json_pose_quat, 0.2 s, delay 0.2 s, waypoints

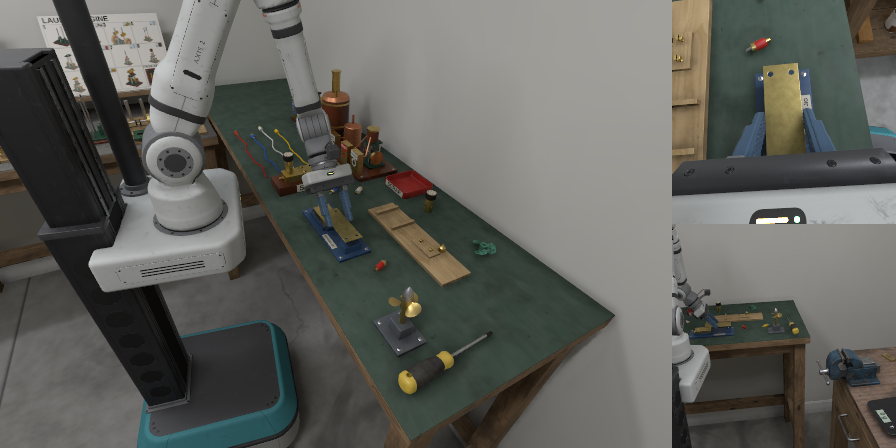R 393 -94 933, 13 -60 -79, -98 -20 -1, 43. Camera 199 -725 1426, 23 76 -61, 96 -26 3
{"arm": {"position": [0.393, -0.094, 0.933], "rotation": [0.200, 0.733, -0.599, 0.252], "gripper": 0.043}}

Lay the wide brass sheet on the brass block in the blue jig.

{"arm": {"position": [0.393, -0.092, 0.930], "rotation": [0.201, 0.733, -0.599, 0.252], "gripper": 0.033}}
